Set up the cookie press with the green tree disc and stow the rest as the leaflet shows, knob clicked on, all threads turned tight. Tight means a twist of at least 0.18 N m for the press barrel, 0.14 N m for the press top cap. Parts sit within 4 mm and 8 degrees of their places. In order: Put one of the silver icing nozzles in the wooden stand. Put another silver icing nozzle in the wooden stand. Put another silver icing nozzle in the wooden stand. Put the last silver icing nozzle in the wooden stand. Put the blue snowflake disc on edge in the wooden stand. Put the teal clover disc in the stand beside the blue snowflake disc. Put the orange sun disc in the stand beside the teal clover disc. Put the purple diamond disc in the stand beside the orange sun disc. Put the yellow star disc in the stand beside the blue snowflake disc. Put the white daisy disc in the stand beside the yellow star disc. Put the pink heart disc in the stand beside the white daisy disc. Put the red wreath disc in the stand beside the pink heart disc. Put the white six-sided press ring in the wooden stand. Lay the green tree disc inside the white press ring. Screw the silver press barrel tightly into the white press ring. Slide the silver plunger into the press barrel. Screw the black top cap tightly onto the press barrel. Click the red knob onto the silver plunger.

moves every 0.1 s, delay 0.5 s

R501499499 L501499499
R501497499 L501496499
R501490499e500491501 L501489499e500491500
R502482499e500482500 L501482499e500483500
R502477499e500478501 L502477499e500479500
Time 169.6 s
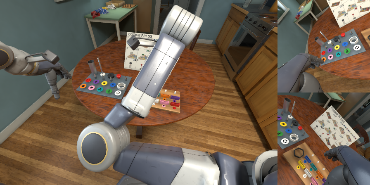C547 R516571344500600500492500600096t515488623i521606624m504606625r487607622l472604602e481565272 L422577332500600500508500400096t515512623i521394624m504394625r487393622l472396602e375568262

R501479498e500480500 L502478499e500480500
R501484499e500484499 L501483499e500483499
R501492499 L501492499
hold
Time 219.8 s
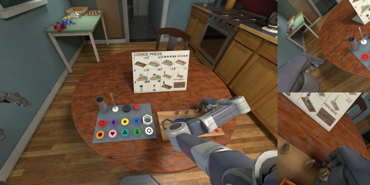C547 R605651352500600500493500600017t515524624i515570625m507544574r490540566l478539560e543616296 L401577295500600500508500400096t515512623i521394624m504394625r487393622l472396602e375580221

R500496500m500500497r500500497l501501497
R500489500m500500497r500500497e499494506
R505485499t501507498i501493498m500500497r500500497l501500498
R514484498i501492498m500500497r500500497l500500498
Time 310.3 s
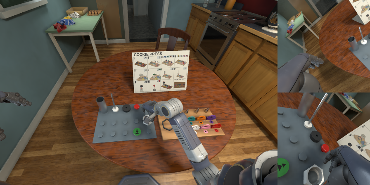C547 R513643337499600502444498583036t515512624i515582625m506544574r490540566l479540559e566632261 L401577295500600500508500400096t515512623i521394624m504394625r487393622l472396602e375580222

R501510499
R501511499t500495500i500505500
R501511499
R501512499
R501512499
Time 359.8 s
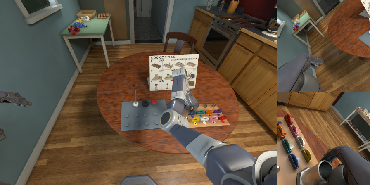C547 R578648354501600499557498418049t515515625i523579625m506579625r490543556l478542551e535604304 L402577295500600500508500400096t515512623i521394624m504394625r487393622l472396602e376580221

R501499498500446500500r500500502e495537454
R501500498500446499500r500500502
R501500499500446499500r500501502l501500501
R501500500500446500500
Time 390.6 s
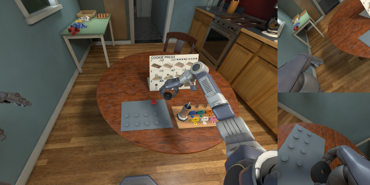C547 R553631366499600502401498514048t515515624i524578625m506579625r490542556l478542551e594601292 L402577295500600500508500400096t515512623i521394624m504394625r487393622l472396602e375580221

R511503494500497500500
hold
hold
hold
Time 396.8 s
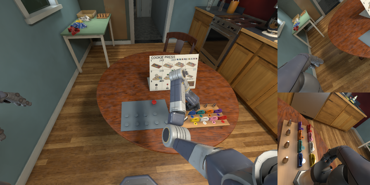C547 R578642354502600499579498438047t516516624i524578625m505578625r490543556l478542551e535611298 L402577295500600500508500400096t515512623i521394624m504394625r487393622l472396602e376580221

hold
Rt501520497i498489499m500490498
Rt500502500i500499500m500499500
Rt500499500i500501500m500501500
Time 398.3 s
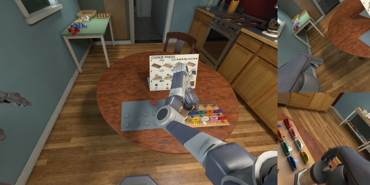C547 R577641354501600499558498419063t515508625i524587626m507586626r490541560l478539555e529601305 L402577295500600500508500400096t515512623i521394624m504394625r487393622l472396602e376580221

R501500500500443499500l500500501
R501500499500442499500
R501500499500443500500
R502499499500445501500
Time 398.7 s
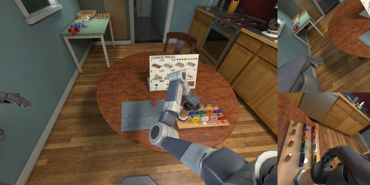C547 R578642354501600500598499480061t515509625i523584626m507585626r490541564l479539558e525618286 L402577295500600500508500400096t515512623i521394624m504394625r487393622l472396602e376581221

R502500499500445501500
R502501499500445501500
R501500499500445501500e515494524
R501500499500444501500
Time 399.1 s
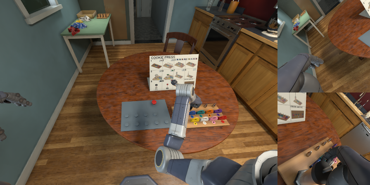C547 R577642354502600501578498563061t515509625i523584626m507585626r490541565l478539559e533629271 L402577295500600500508500400096t515512623i521394624m504394625r487393622l472396602e376580221

R501500499500443501500
R502499499500443501500
R502499499500447502500
R502499499500462501500
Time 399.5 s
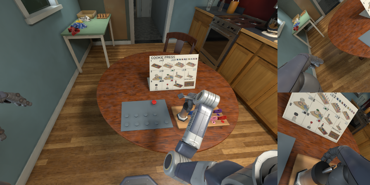C547 R577642354501600501506499600061t515509625i523584626m507585626r490541565l478539559e541629275 L402577295500600500508500400096t515512623i521394624m504394625r487393622l472396602e376581222

R502499498500476501500
R500498498500481501500
R500498500500482500500e521495503
R501499500500482500500e533498495
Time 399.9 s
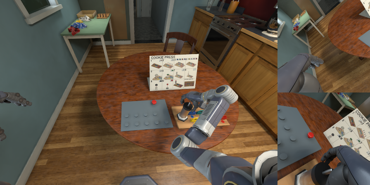C547 R577642354500600501429499571061t515509625i523584626m507585626r490541565l478539559e553621290 L402577295500600500508500400096t515512623i521394624m504394625r487393622l472396602e375580221

R501501499500482500500e537496493
R501500499500478500500e540490495
R500500499500474500500e541483500
R500500498500472501500e538478504
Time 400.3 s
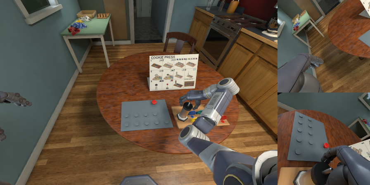C547 R577641354498600501407498538061t515509625i523584626m507585626r490541565l478539559e560617293 L402577295500600500508500400096t515512623i521394624m504394625r487393622l472396602e375580221

R500500498500473501500e531475507
R501500498500483500500
hold
hold
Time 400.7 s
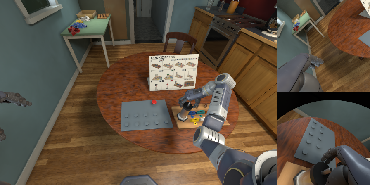C547 R577642354499600500400499507061t515509625i523584626m507585626r490541565l478539559e577613291 L402577295500600500508500400096t515512623i521394624m504394625r487393622l472396602e375580221

hold
Rt500508500i500492500m500491500
Rt500511500i500489500m500488500
Rt500506500i500488500m500488500
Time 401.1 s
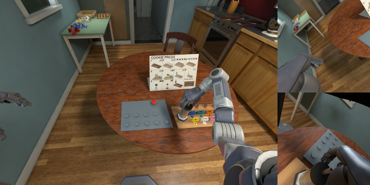C547 R577642354498600500403498475061t515509625i523584626m507585626r490541565l478539559e585607293 L402577295500600500508500400096t515512623i521394624m504394625r487393622l472396602e375580221

Rt500506499i500500499m500498498
Rt501521497i499495499m499494497r500500498l501500498
Rt502534492i499490497m499489495r500500497
R500499500500513500500t503534491i499485497m499485495l501501497
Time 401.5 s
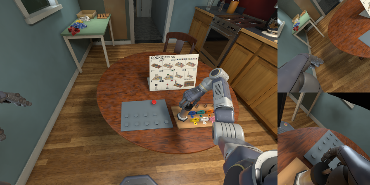C547 R577642354498600500403498476053t515512625i524580626m507580626r490541565l478539559e585607293 L402577295500600500508500400096t515512623i521394624m504394625r487393622l472396602e375580221

R500500500500536500500t503535491i498482497m500481495r500500497
R500500498500552500500t503534491i498481497m500480495r500500497l501500498e490536464
R500500498500557500500l500500498
R500500499501558501500r500501497l500500498
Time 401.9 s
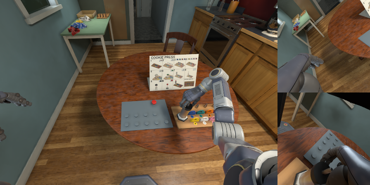C547 R577642354498600500403498476049t515514624i524578625m506579625r490541564l479539558e585607293 L402577295500600500508500400096t515512623i521394624m504394625r487393622l472396602e375580221

R500500499501557500500
R500500499500557500500i498483496r500501497l500501498
R500500500500558500500
R500500499500557500500
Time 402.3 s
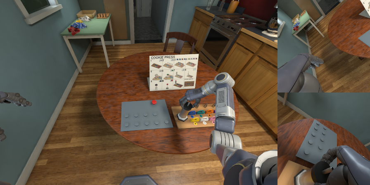C547 R577642354499600500405499532048t515515624i524577625m507578625r490541561l479540555e581620280 L401577295500600500508500400096t515512623i521394624m504394625r487393622l472396602e375580221

R500500499500555500500r500501498l500501498
R500500499500555500500
R499501500499556499500
R499501500499557499500
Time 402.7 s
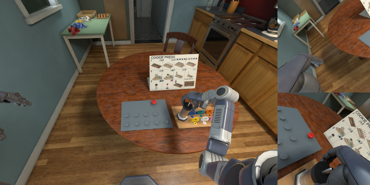C547 R578642354499600502464498593048t515515624i524577625m507578625r490542558l478540553e567630266 L402577295500600500508500400096t515512623i521394624m504394625r487393622l472396602e375580222

R500500500499558500500
R500500499499558500500
R500500499499558500500e495479546
R500500499499551500500e490478543
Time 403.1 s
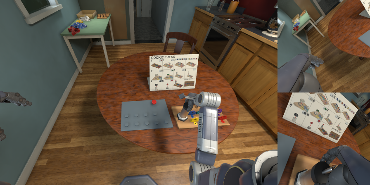C547 R578642354500600502546498589048t515515624i524577625m507578625r490542556l478542551e560632264 L402577295500600500508500400096t515512623i521394624m504394625r487393622l472396602e375580222

R501499499499538500500e475482532
R500499499499528500500e463485523
R499499498499524500500e461484521
R500499498499524500500e465481521
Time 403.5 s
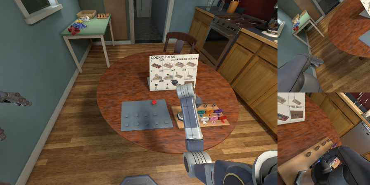C547 R578642354501600502597498522048t515515624i524577625m507578625r490542556l478542551e558626280 L402577295500600500508500400096t515512623i521394624m504394625r487393622l472396602e375580221

R501499499500528500500e467472525
R501500499500535500500e470461531
R500500499500538500500e478454534
R499499499500526500500e489466524
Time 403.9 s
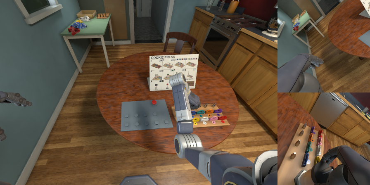C547 R578642354502600500595498468048t515515625i524577625m507578625r490542556l478542551e544620291 L402577295500600500508500400096t515512623i521394624m504394625r487393622l472396602e375580221

R500499499500510500500
Rt504536490m499482495
hold
hold
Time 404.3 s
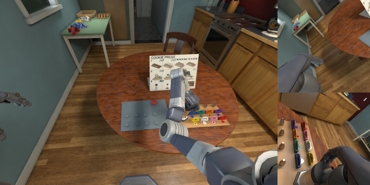C547 R578643354501600499569498428048t515515625i524577625m507578625r490542556l478542551e532604303 L402577295500600500508500400096t515512623i521394624m504394625r487393622l472396602e376580221

hold
hold
hold
hold
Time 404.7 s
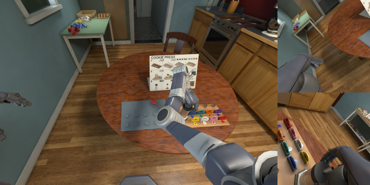C547 R578642354501600498557498418048t515515625i524577625m506578625r490542556l478542551e531601306 L402577295500600500508500400096t515512623i521394624m504394625r487393622l472396602e376580221

Rt502522496i499489498m500489497
Rt500504500i500498500m500498500
Rt500499500i500501500m500501500
Rt500498500i500503500m500503500
R501500499t500498500i500504500m500504500
Rt500494500i500506500m500506500r500499502l500499501
Rt499495500i500505500m500504500r500497503
Rt499498500i500502500m500502500r500499506l500499504
R501499499500491500500t500501500r500499504l501499503e491501496
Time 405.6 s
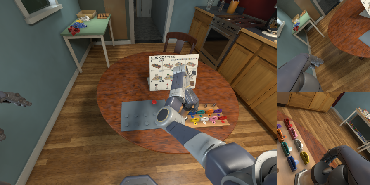C547 R578642354501600499557498418052t516512625i524578625m506579626r490542556l478542551e531601306 L402577295500600500508500400096t515512623i521394624m504394625r487393622l472396602e376580221

R501499499500469500500l501499506e473511482
R500500499500451500500r500500502
R500499498500444500500t500501500r500500502l500500504e481536456
R501498498500442500500r500500502
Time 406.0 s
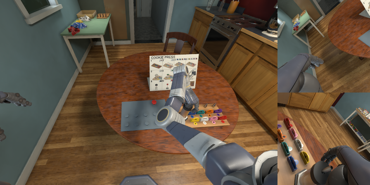C547 R578642354501600499557498418062t515507625i524585625m506585626r490540558l478541552e531601306 L402577295500600500508500400096t515512623i521394624m504394625r487393622l472396602e376580221

R502499498500442499500r500500502e508537454
R502500499500443499500m500499500r500500502
R501501500500443500500r500500502
R500500500500443501500
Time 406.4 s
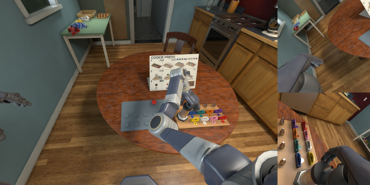C547 R578642354501600499590499457061t515508625i524584625m506585626r490540562l479539558e521611292 L402577295500600500508500400096t515512623i521394624m504394625r487393622l472396602e376580221

R501500499500444500500
R501500499500445500500
R501500499500445501500
R501500499500445502500
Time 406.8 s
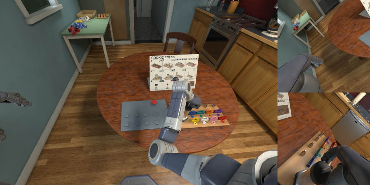C547 R578642354502600500591498542061t515509625i524584625m506585626r490540565l478540559e527625275 L402577295500600500508500400096t515512623i521394624m504394625r487393622l472396602e376580221

R501501499500444502500
R501501500500443501500
R501500500500442501500e530479541
R501498499500446502500
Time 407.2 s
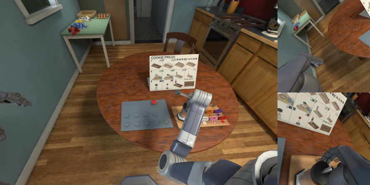C547 R578642354502600501529499596060t515509625i524584625m506584626r490540566l478540559e536629273 L402577295500600500508500400096t515512623i521394624m504394625r487393622l472396602e376580222

R502498498500460502500
R502499498500475501500
R501499499500482500500
R500498500500483500500e522496501
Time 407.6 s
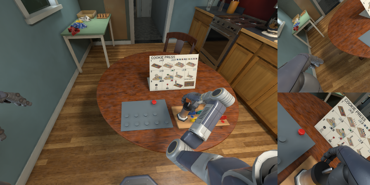C547 R578643354501600501447499585060t515509625i524584625m506584626r490540566l478540559e547623287 L402577295500600500508500400096t515512623i521394624m504394625r487393622l472396602e375580221

R500499499500483500500e534500493
R501500498500483500500e537499491
R501500499500480501500e539493494
R500500499500475501500e541486498
